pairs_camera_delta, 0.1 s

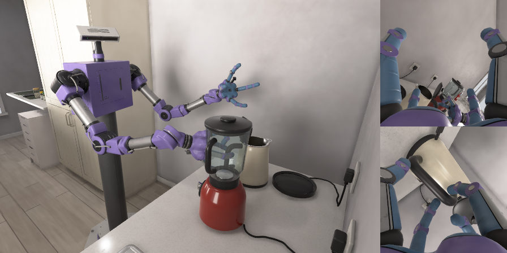R 168 111 958, 93 25 27, 32 -91 -28, 116, tips 0 -102 179, 24 0 179, 0 34 133, -25 0 179. L 279 -222 1185, 43 -7 -90, -15 -99 1, 195, tips 0 110 179, 110 0 179, 0 -110 179, -110 0 179. Camera 1495, 1 -94 -34

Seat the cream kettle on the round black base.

R: position x=-4 y=-1 z=+0 rotation rx=+0.3 ry=+0.6 rz=-3.0 grip=-1 thumb thumb_x=+0 thumb_y=+1 thumb_z=+0 index index_x=+0 index_y=+0 index_z=+0 middle middle_x=+0 middle_y=+0 middle_z=+0 ring ring_x=+0 ring_y=+1 ring_z=+0 | L: position x=+0 y=+0 z=+0
